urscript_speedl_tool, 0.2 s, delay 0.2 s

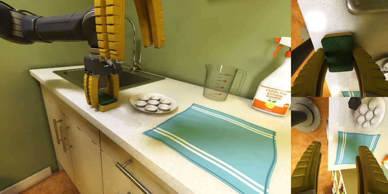R -17 23 283, 14 98 15, 65 -21 73, 85. L -135 212 455, 0 100 0, 67 0 74, 57. Camera 1141, 3 38 93, 100 -7 0

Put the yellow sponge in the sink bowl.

speedl(in_tool([0.000, 0.000, 0.000, 0.00, 0.00, 0.00]), a=5) # right
rq_move(60) # right
speedl(in_tool([0.028, 0.022, -0.139, 0.00, 0.00, -0.13]), a=5) # left
rq_move(127) # left
